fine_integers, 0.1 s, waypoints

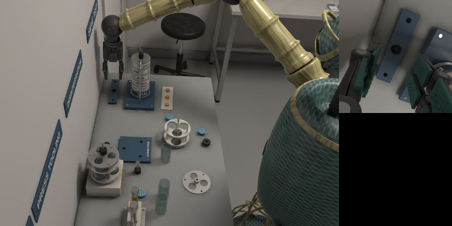R 908 -113 910, 3 -1 -100, -84 -55 -2, 48. Camera 187 951 1868, 28 -68 -68, -90 -44 7
90759,-11313,91007,-27547,14949,-528,4770

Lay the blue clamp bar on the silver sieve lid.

90778,-11161,87623,-26933,16178,30,4772
